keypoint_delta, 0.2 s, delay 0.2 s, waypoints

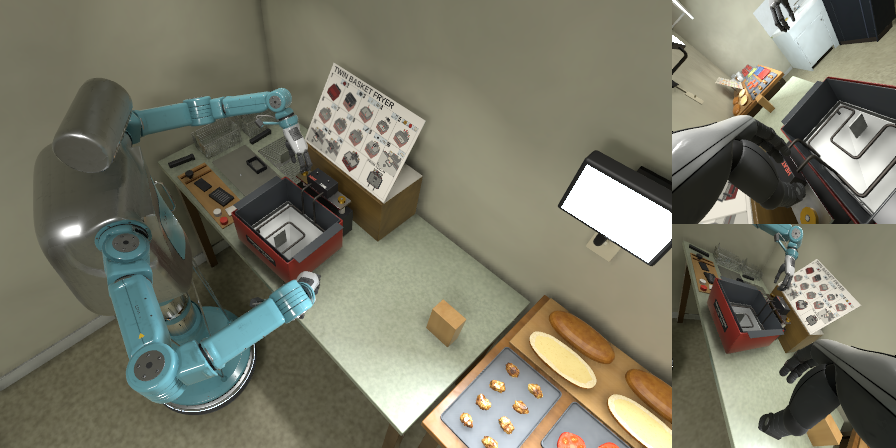R -82 1005 547, 0 100 0, 30 0 96, 58, tips 15 10 124, 21 84 125, 4 83 125. L -135 1068 1106, 0 100 0, -61 0 79, 41, tips 15 -19 124, 21 -75 125, 5 -75 125. Base. Camera 2139, -1 78 62, 100 1 0

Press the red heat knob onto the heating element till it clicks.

R502501500498499496501499504t500500500i500500500m500500500 L503500501495501501501501494t500500500i500500500m500500500 B476500531
